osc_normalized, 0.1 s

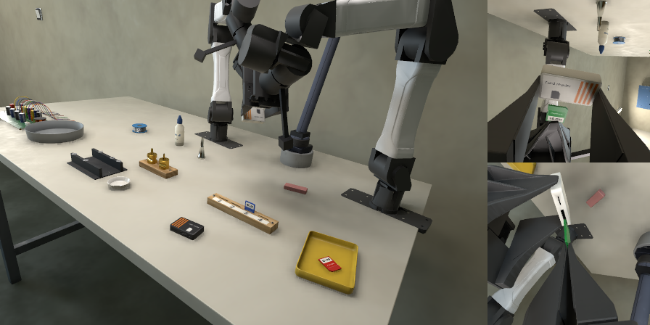R 220 -25 240, 0 65 -76, -33 -71 -62, 1. L 254 21 187, -38 -79 -48, 88 -48 9, 54. Camera 774 456 335, -70 -61 -37, -68 73 10

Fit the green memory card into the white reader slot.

[-0.002, 0.018, -0.014, 0.007, -0.005, 0.002, 1.00, 0.000, 0.000, 0.000, 0.000, 0.000, 0.000, -0.18]
